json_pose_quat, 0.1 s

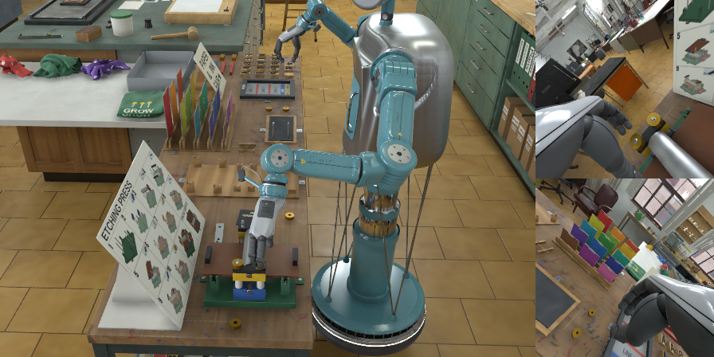R 342 -425 209, 0 1 -100, 100 0 0, 27, tips 14 26 124, 21 68 125, 4 68 125. L 392 681 141, 0 2 -100, -15 -99 -2, 59, tips 4 4 123, 24 -70 125, 6 -70 126. Base. Camera 340 1637 949, 3 -85 -53, -100 -4 0
{"right": {"position": [0.342, -0.425, 0.209], "rotation": [0.002, -0.708, -0.706, -0.002], "gripper": 0.027, "thumb": [0.014, 0.026, 0.124], "index": [0.021, 0.068, 0.125], "middle": [0.004, 0.068, 0.125]}, "left": {"position": [0.392, 0.681, 0.141], "rotation": [0.011, -0.997, 0.077, -0.001], "gripper": 0.059, "thumb": [0.004, 0.004, 0.123], "index": [0.024, -0.070, 0.125], "middle": [0.006, -0.070, 0.126]}, "base": [0.000, 0.000, 0.000]}

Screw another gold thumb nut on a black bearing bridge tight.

{"right": {"position": [0.345, -0.420, 0.210], "rotation": [0.001, -0.708, -0.706, 0.000], "thumb": [0.015, 0.026, 0.124], "index": [0.021, 0.067, 0.125]}, "left": {"position": [0.395, 0.689, 0.131], "rotation": [0.011, -0.997, 0.076, 0.000], "gripper": 0.038, "thumb": [0.013, -0.018, 0.125], "index": [0.024, -0.068, 0.125], "middle": [0.006, -0.068, 0.126]}}
